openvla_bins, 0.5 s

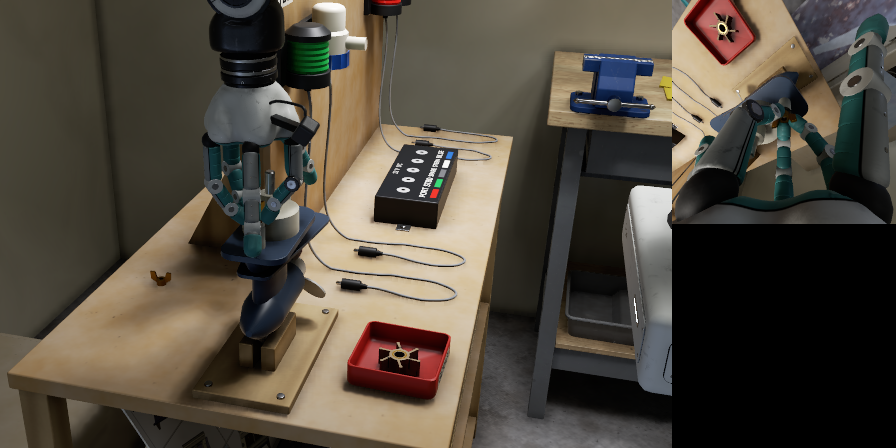R -90 -15 947, 1 91 41, -97 -10 24, 11, tips 0 -12 147, 103 -34 137, 8 11 146, -8 11 146, -101 -33 138. Base. Camera 606, 2 -91 -42

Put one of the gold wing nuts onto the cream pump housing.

128 128 128 128 128 128 38 128 118 130 129 128 128 133 135 129 123 134 129 125 127 126 128 128 128
